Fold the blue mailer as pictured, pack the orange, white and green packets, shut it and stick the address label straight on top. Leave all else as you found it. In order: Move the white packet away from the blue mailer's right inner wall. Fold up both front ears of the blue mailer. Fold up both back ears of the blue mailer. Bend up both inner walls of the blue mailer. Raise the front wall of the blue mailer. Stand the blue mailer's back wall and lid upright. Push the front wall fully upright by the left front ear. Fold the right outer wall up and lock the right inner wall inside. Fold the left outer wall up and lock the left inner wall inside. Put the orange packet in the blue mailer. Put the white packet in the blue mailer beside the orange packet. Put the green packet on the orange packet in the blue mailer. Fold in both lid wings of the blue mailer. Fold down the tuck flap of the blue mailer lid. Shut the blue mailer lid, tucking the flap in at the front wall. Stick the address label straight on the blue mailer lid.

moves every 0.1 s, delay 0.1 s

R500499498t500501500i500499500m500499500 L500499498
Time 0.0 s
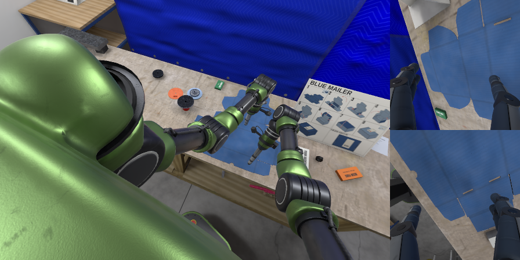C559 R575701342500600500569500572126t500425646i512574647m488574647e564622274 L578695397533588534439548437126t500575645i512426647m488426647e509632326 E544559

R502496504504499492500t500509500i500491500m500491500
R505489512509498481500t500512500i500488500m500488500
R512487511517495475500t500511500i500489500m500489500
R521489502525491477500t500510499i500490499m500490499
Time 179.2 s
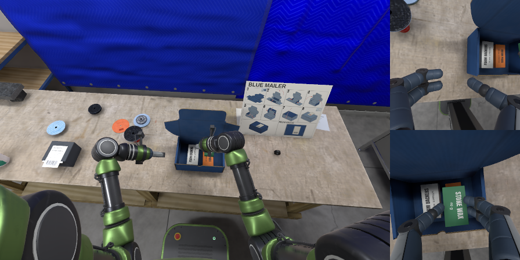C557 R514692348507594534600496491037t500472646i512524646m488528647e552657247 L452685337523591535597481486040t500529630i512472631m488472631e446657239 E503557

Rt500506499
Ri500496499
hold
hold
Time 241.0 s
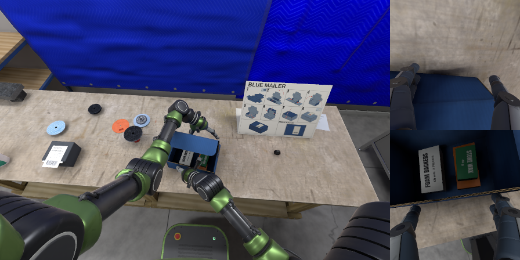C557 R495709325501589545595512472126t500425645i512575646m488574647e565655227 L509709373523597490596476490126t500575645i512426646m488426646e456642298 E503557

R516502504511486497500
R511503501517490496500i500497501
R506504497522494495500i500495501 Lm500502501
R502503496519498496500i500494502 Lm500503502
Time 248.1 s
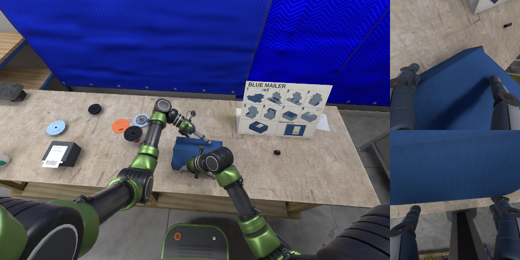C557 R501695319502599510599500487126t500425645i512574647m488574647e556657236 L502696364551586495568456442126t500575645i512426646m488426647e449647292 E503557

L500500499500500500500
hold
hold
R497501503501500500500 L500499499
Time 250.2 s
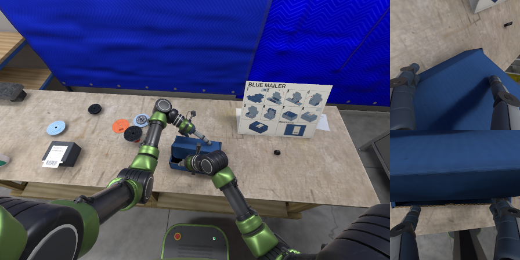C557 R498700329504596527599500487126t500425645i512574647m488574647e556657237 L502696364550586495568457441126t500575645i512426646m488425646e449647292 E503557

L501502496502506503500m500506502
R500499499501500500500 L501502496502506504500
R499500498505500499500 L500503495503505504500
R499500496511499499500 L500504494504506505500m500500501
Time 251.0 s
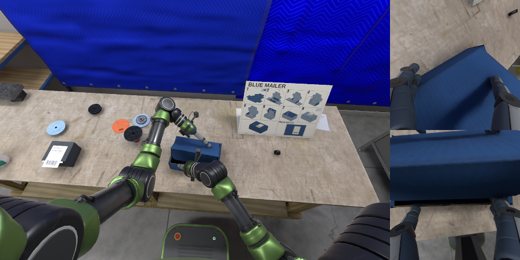C557 R498701328506589546599501486126t500424645i512572648m488575646e562656230 L502696363544590494564464432126t500578644i512426646m488427647e450646294 E503557

R499501498521498496500i500500499 L500510491507507509500t500495502
Ri500502499 L500510491508507509500
Rt500502501m500498501 Lt500494503
Ri500505499m500497502 L499510492t500492504
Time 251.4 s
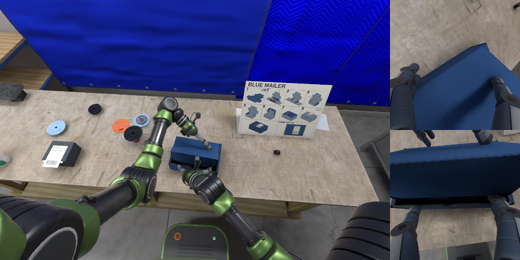C557 R498702327508580559599502485126t500424645i512569648m488577645e568655226 L502696363539592497563470428126t500579643i512426646m488426647e451646293 E503557

Ri500506498m500496502 Lt500491504
Ri500506497m500495502 Lt500490504
R500497503i500507497m500494502 Lt500489505
Rt500502500 Lt500488505
Ri500508497m500493503 Lt500488505
R500497504500497497500i500509496m500492503 L499508495502502502500t500487505
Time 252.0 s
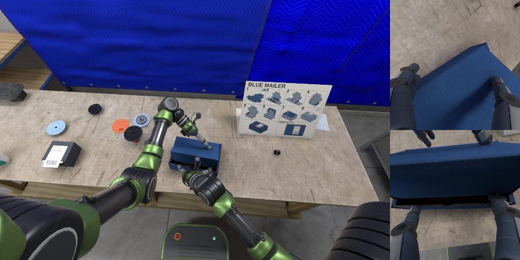C557 R498702327507580560599502485126t500425645i512570648m488577645e568654226 L502696363539592496563470428126t500579644i512426646m488426647e451646293 E503557

R500497504497497498500t500502501 L498506496499500499500t500486505
R500497505490497499500i500509495m500491503 L498504498498499497500t500486505
R500497506484496499500i500510495m500490503 L498503499498499497500t500486505
R500498506477496500500i500511495m500490503 L498502500
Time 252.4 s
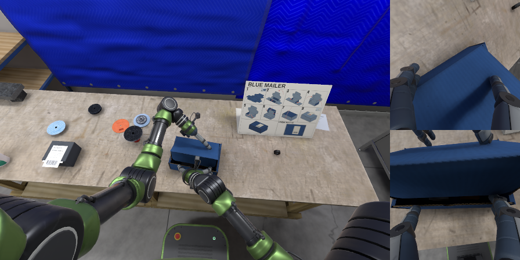C557 R497702328506583555599502486126t500425645i512571647m488575646e565655228 L502696362543590494563465431126t500575645i512426646m488426647e450646294 E503557

R501500505474497500500 L498502500500500500500
R501501505472497501500i500510496m500498502 Lt500491503
R501502504471498501500m500502500 L499503498502501502500t500493503
R501501504475498501500m500505499 L499502498503502502500t500496502
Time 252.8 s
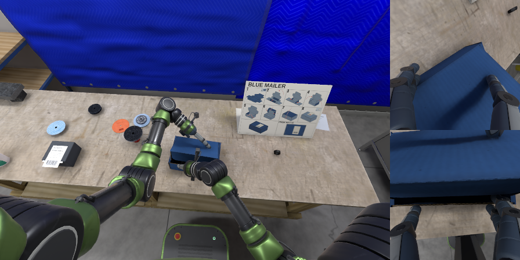C557 R497702328502595532599501489126t500425646i512576645m488568649e557657236 L502697363545589493563462432126t500569647i512426646m488426647e450646294 E503557

R501500502480499500500m500505498 L499502497503502503500t500497501
Ri500504498 L500502497503502503500t500498501
Rt500500501m500503499 L500503496503503504500t500499500
R501499499499500499500i500503499 L500504496504503504500t500501500
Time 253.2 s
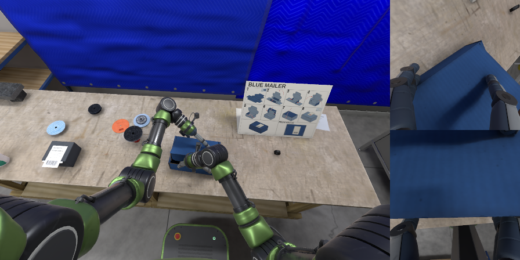C557 R497703328501599513599501490126t500426646i512577645m488573647e553657242 L502697362544590494563465431126t500570648i512426646m488426647e451646293 E503557

R501499499502500499500i500503499 L500504496504503505500
Rt500501500i500502499 Lt500500501
L500503497t500499500
Ri500501500 Lt500499500
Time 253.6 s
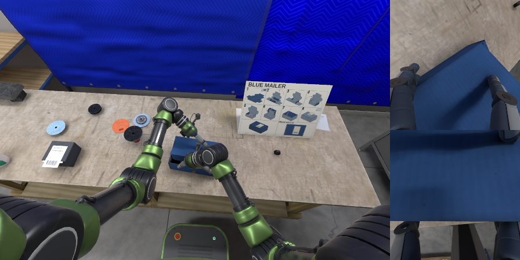C557 R498703328501599513599501490126t500425646i512577645m488574647e553657242 L502697362541591495563468429126t500574647i512426646m488426647e451647292 E503557

Ri500501500
Rt500501500i500501500 Lt500499500
Ri500499500
R500498500502500499500 Lt500499500
R500497499510500498500i500499500
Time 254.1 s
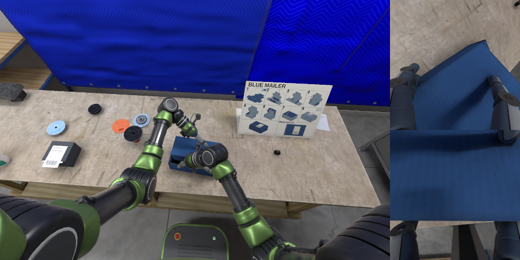C557 R498703328501599513599501489126t500425645i512576646m488574647e553657242 L502698362540592495563469429126t500574646i512426646m488426647e451647292 E503557

R500496497520500497500i500499500m500499499 L499502497501502501500
R500496495529500496500i500499500 L499502497502502501500
R500496494534501495500m500500499 L500502497502502502500
R501497494536501495500 L500502496503502502500t500500501
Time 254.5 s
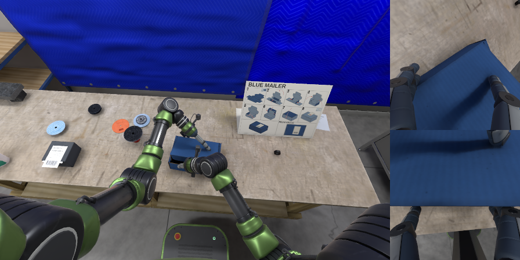C557 R498702328504595532599500489126t500425645i512573647m488573646e557657236 L502698361540592496562469428126t500574646i512426646m488426647e451647292 E503557

R500497494535501496500m500502500 L500503496503502503500t500501500
R500498495530500497500t500500499 L500503496503502503500
R499498496523500498500 L500504497504502504500
Rt500499500 L500504497504502504500
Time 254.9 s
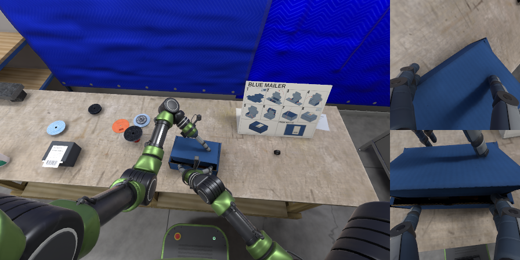C557 R498702327509576564599500487126t500426645i512574646m488573647e568654226 L502698361538593498562473426126t500574646i512426646m488426647e451647291 E503557

R499498499508499499500m500502500 L500504497504502504500
Rm500501500
L499503497
L499503497502501502500
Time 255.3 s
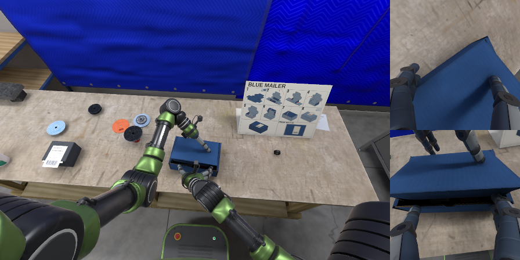C557 R498701327509572569599500487126t500425646i512575646m488575646e570654225 L502699361535594500562476425126t500575646i512426646m488426647e452647291 E503557

hold
hold
Ri500500501m500499500 Lt500499500
R500499499
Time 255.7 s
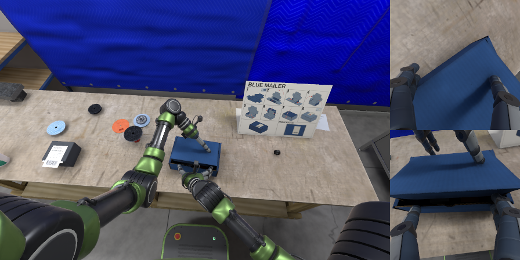C557 R497701327509572569599501487126t500425646i512574646m488575646e570654225 L502699361535594500562477425126t500576645i512426646m488426647e452648290 E503557

R499499495 L499502497
R498499490 L499501497500502501500
R497501485m500499500
R497504484499501499500i500499500 Lt500498501
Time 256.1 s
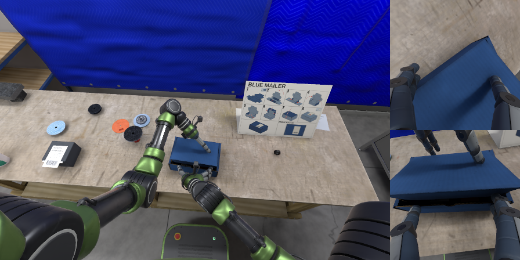C557 R497701325509572569599500487126t500425646i512575647m488574646e572654225 L502699361535594499561477425126t500576645i512426646m488426647e452648290 E503557

R497510491496506500500 L500501498502501501500
R498516500493512501500 L500502498503501502500
R498519504493512501500 L500503498504501503500
R499519503 L500503498505501504500
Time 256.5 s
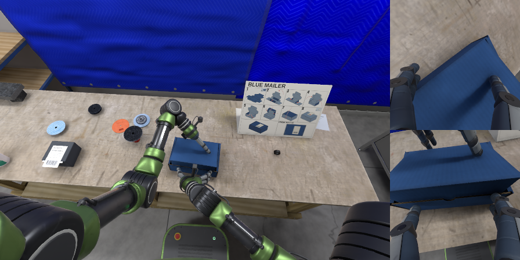C557 R496705324514575564598500478126t500425646i512574647m488574646e570654228 L502700361534594501561479424126t500575645i512426646m488426647e452648290 E503557

L500504498505501505500
R501507500 L501504497506501505500
L501505497506500505500
L501505497506500505500t500498501
